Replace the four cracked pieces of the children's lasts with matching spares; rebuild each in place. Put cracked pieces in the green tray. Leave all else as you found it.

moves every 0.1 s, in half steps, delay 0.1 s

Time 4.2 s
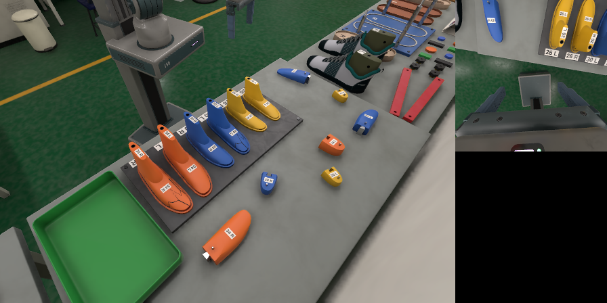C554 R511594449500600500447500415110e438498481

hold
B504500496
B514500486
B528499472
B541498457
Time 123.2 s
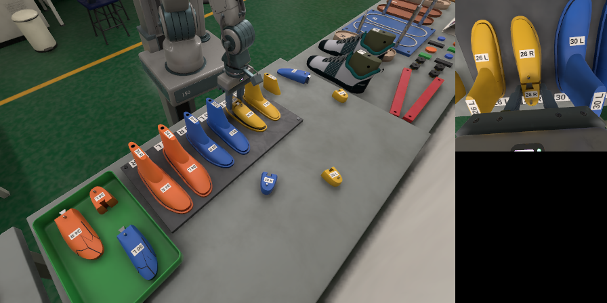C554 R504631396498600502427500431038e470499426

R500496500
hold
R501496498499500497500
hold
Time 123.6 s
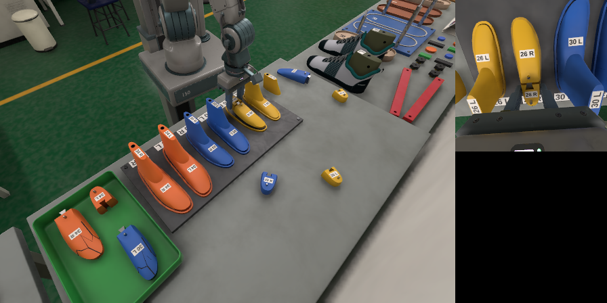C554 R505631396498600501427499432038e470499427

R498496499
hold
R500496500
hold
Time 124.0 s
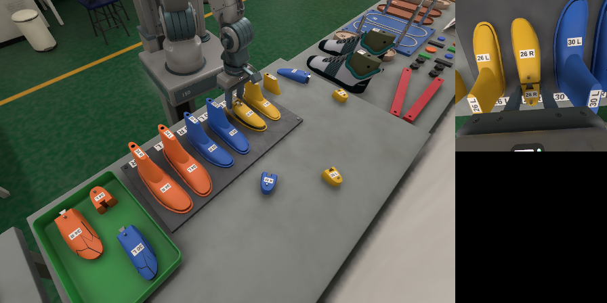C554 R504630396499600501427500431038e469499428

hold
hold
R500504500
R500510500502500501500
R500514500503500503500
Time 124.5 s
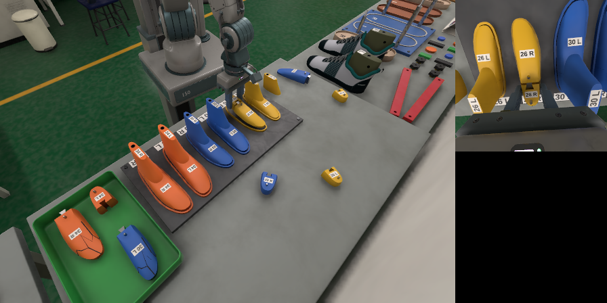C554 R504631396499600501427500431038e469499428

R500514500503500503500
R499512502503500503500
R499510502
R501508498
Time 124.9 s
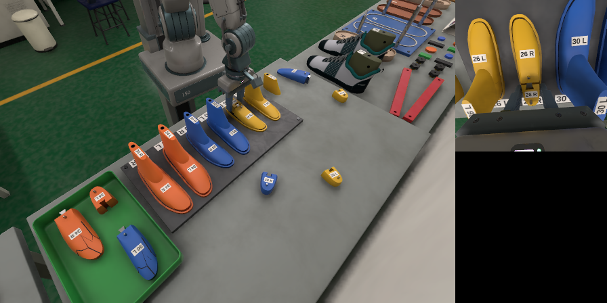C554 R504633396497600503427500432038e471500424

hold
hold
R500498500502500501500
hold
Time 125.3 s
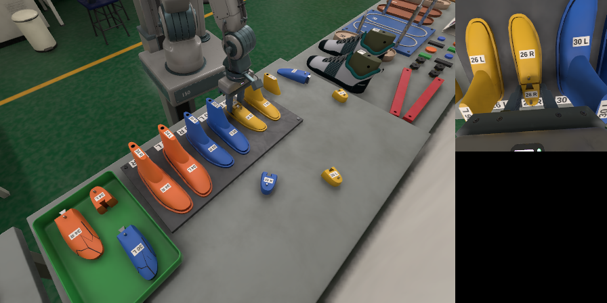C554 R505634396496600504427500432038e472501423

R499498502
hold
R499498502
R498498499498500499500
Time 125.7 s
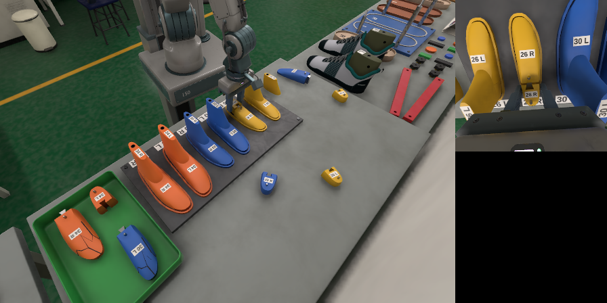C554 R505634396496600504427500432038e471501423

R498496499
hold
R500496500
hold
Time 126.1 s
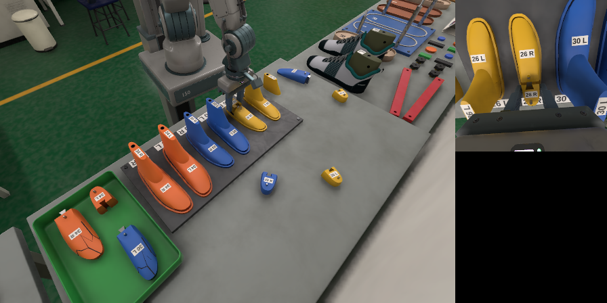C554 R504633396496600503427500432038e471500424

R500496500
R500496500498500499500
hold
R500498500
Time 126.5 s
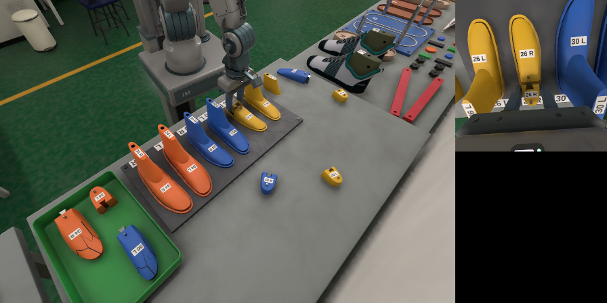C554 R504633396497600503427499432038e471500424

R500498500
R500496500
R500496500499500497500
R500496500
hold
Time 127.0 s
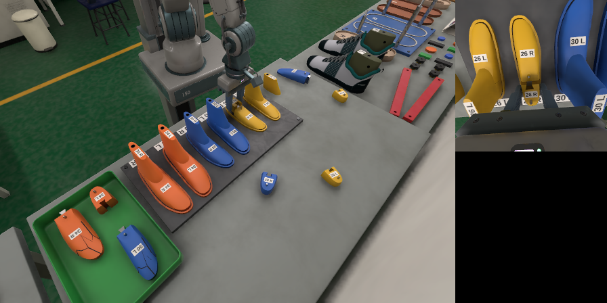C554 R504632396497600502427500432038e470500425

R500496500
hold
R500496500
hold
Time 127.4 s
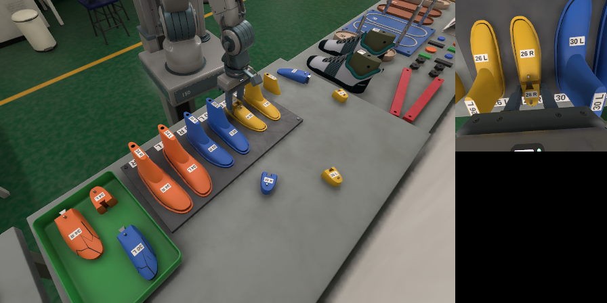C554 R504632396498600502427500432038e470499426

R500496500498500499500
hold
R500496500
hold
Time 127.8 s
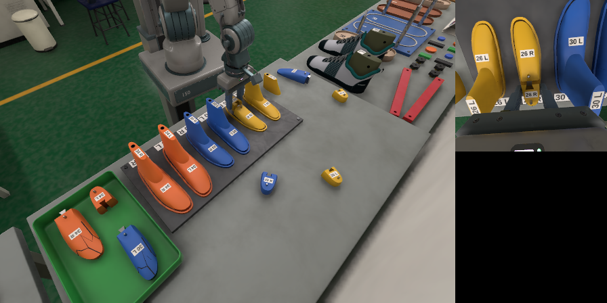C554 R504631396498600502427500432038e470499427

R501496498
R500496500
R500496500499500497500
hold
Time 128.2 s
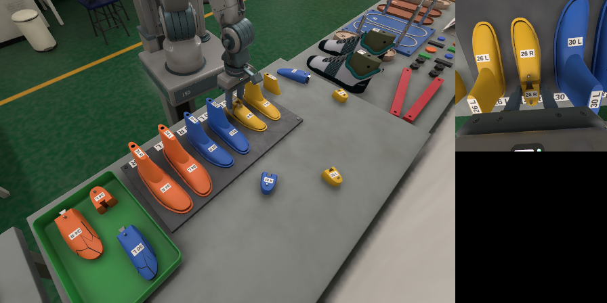C554 R505631396498600502427500432038e469499427

R500496500
hold
hold
hold
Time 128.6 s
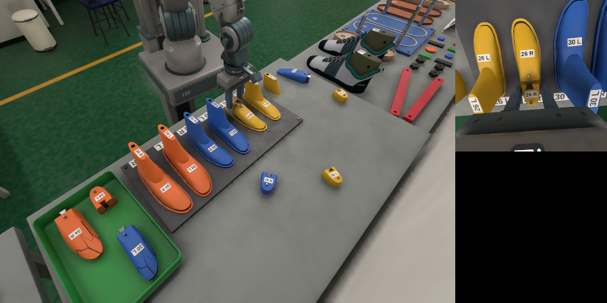C554 R505630396499600501427500432038e469498428

R500504500501500503500
R500508500503500503500
R500510500505500504500
R498510499503500503500
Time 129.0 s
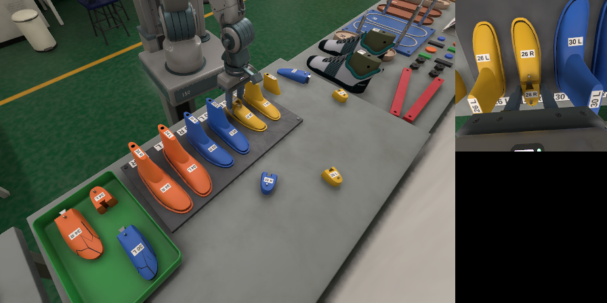C554 R505630396498600502427500432038e470499427

R501506498501500503500
R503502497
R503500497
hold
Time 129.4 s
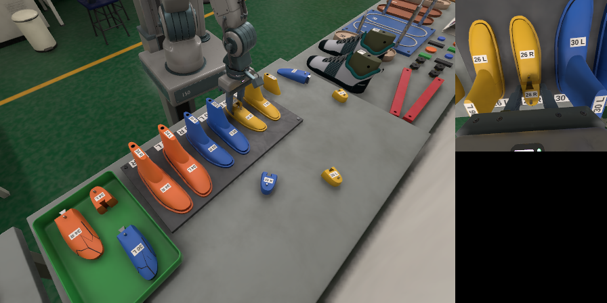C554 R505632396496600504427499432038e471500424

R499500502
R497500503
R497498503
hold
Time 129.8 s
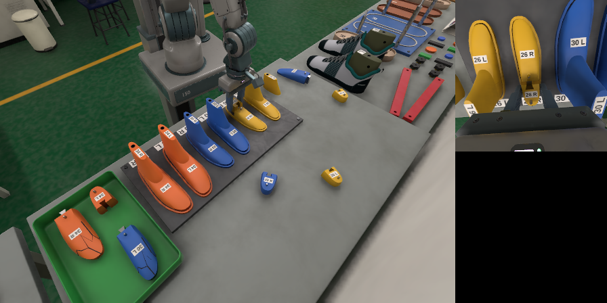C554 R505632396496600504427499432038e471500424

R499496502
hold
R500496500499500497500
hold
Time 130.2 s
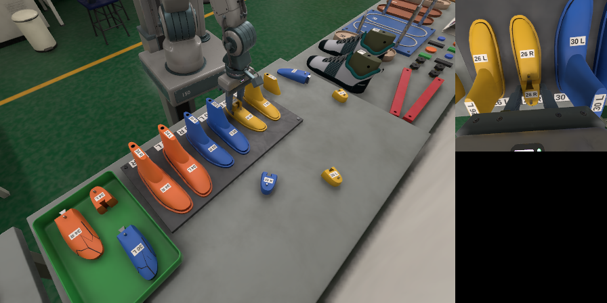C554 R504632396496600504427500432038e470500425

hold
R500498500
R500496500498500499500
hold
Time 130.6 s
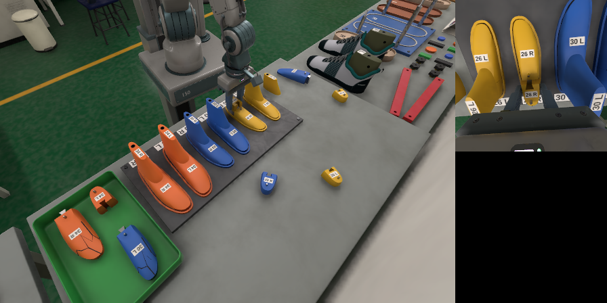C554 R504631396497600503427500432038e470499426

R500496500
hold
R500496500499500497500
hold
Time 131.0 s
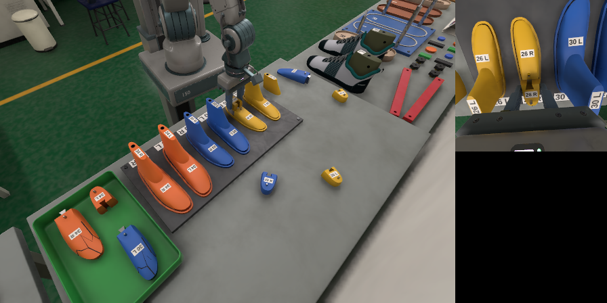C554 R505631396497600502427500432038e470499427

R498498499498500499500
R500498500
R500496500
hold
